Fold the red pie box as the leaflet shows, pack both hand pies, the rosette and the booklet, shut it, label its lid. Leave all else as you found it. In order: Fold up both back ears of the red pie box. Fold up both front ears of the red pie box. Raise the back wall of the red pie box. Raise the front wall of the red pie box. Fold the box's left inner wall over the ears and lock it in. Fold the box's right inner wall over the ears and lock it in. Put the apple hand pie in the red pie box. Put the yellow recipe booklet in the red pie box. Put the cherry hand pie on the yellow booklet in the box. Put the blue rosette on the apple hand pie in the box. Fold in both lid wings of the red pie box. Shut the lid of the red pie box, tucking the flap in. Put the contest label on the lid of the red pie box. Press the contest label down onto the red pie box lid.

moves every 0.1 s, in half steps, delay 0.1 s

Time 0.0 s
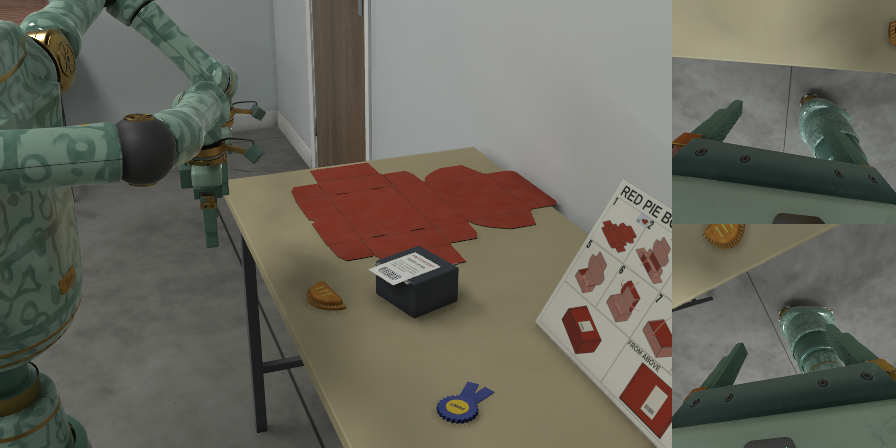C525 R438666591499600499513499401110e429601520 L434676673501600500513500401110e379575684

hold
Le493508503
Le483522507
Le482528508
R497498499 L499498498e477526508
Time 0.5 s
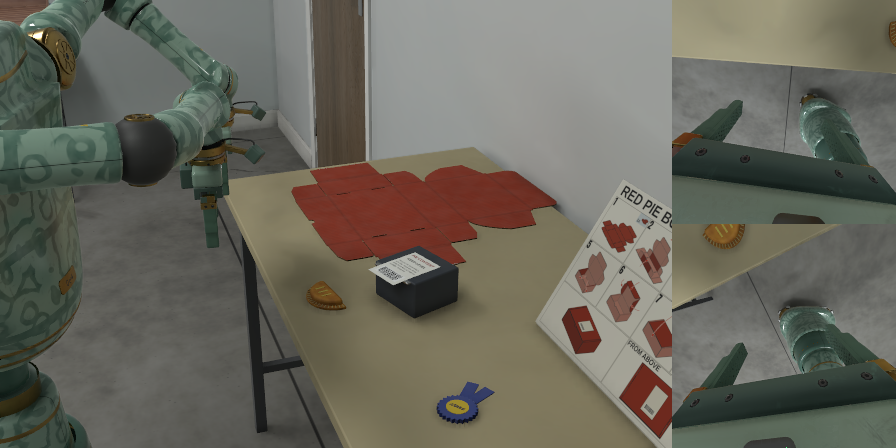C525 R438666591499600499513499401110e429601520 L434676673501600500513500401110e377577685

Le481528506
Le483524505
Le485522504
Le486522504
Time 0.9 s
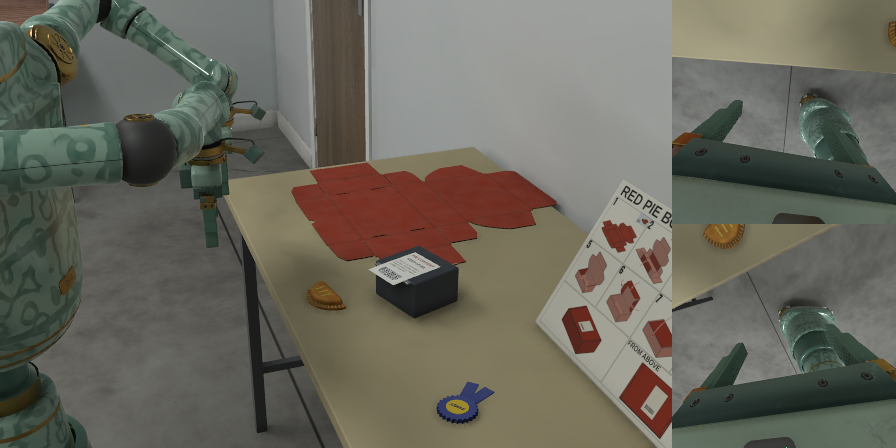C525 R438666591499600499513499401110e429601520 L434676673501600500513500401110e373582686

Le488522503
Le490518502
Le490520502
Le492520501
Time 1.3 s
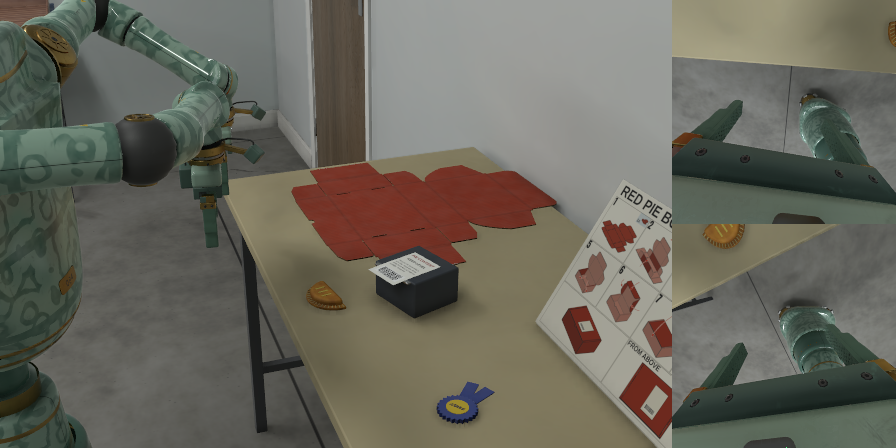C525 R438666591499600499513499401110e429601520 L434676673501600500513500401110e371587687

Le492520501
Le492520501
Le492520501
Le492518501
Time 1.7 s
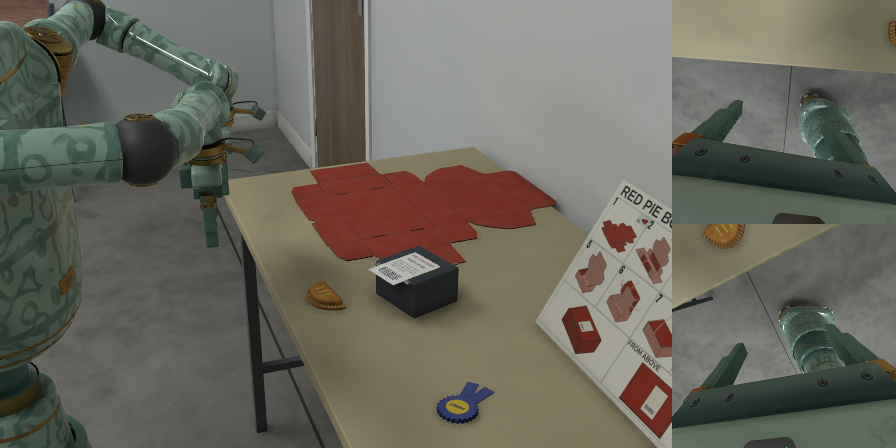C525 R438666591499600499513499401110e429601520 L434676673501600500513500401110e369591687

Le492520501
Le494524501
Re499500498 Le491524499
L500498500e492526497
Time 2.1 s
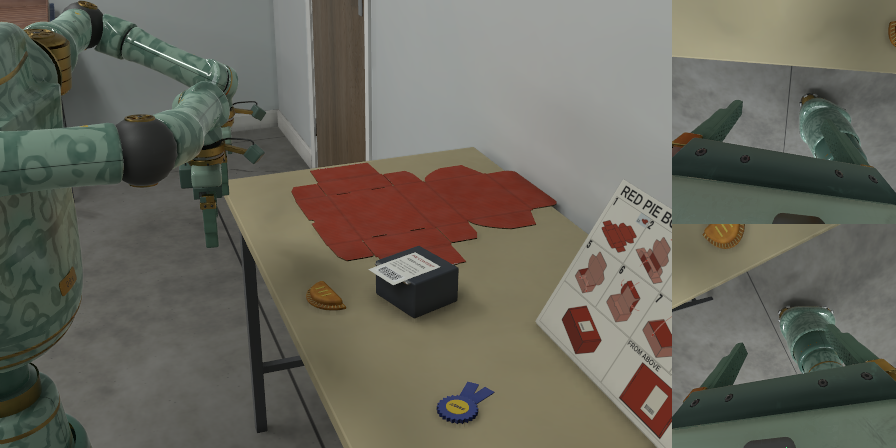C525 R438666591499600499513499401110e429601520 L433676673501600500513500401110e367595687

Le497518497
hold
hold
L499500498
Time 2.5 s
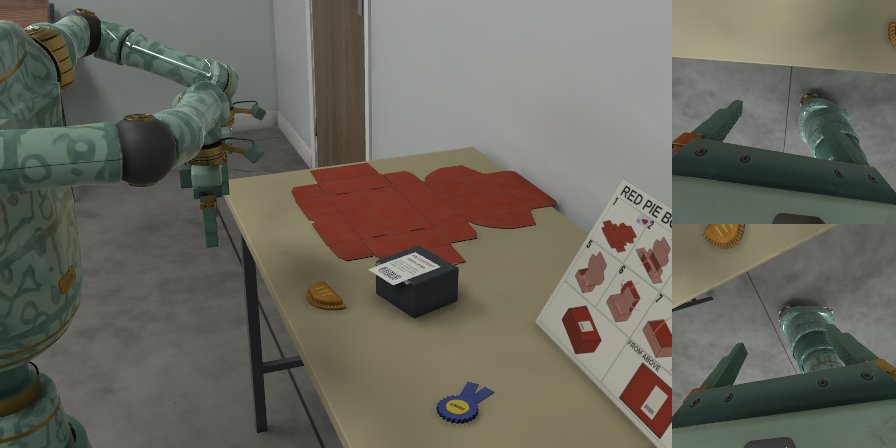C525 R437666591499600499513499401110e429601520 L434676673501600500513500401110e366599687

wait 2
B501502501
B504507503
B507513506
B511518509
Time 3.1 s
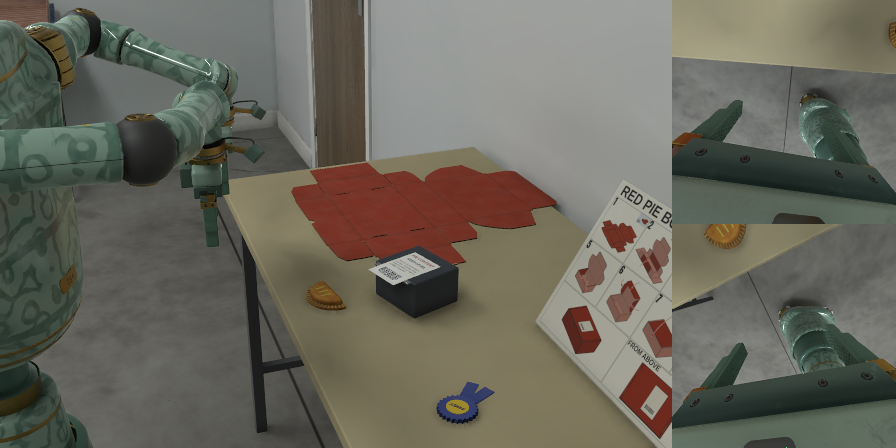C525 R438665592500600499513500401110e430601521 L434676674501600500513500401110e366599688

B514523511
B516529513
B519534516
B522538518
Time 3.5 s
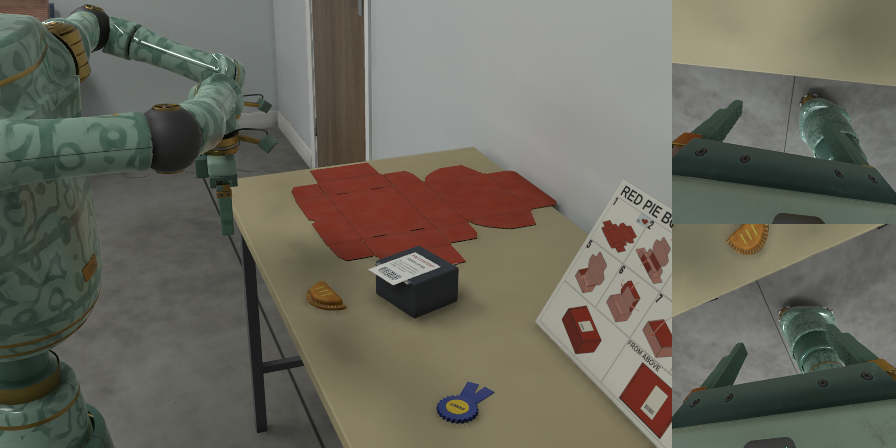C525 R443666604499600499516500401110e437601533 L436676686501600500517500401110e368599698

B524542520
B526546522
B527549523
B529552524
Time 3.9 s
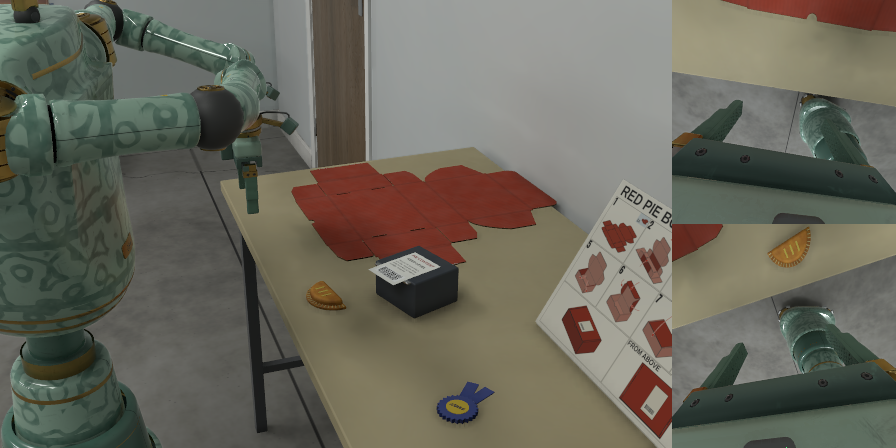C525 R452666627500600499522499402110e450601555 L440676708501600500522500403110e371599716

B530554525
B531555526
B531556527
B531557527
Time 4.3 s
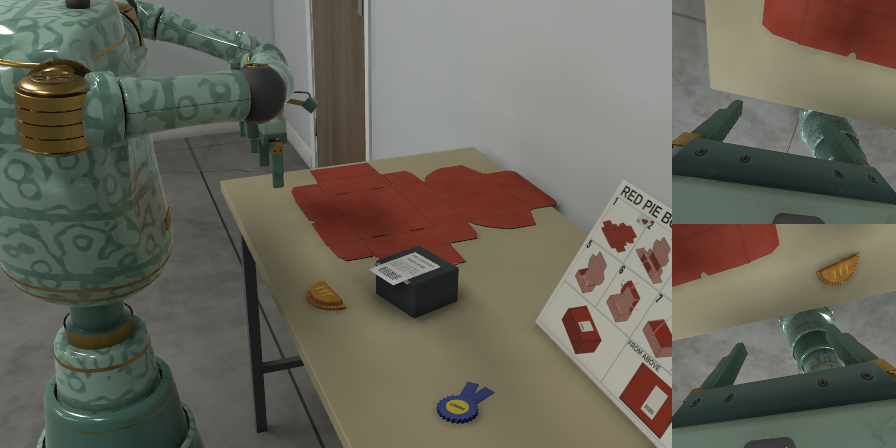C525 R460666656500600499529499404110e464601585 L443676736501600500530499405110e373599739

B531557526
B531555526
B531554526
B529552525
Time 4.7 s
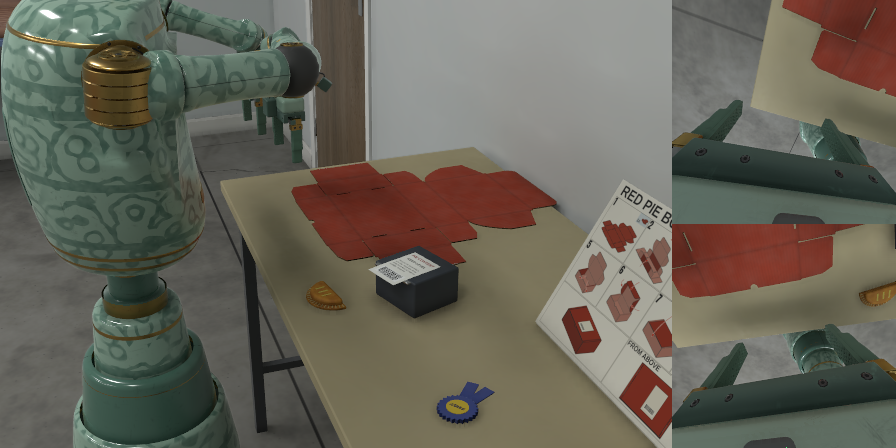C525 R467666688500600499537499407110e476601617 L443676767501600500537499407110e373599764

B528550523
B526546521
B524542520
B522538518
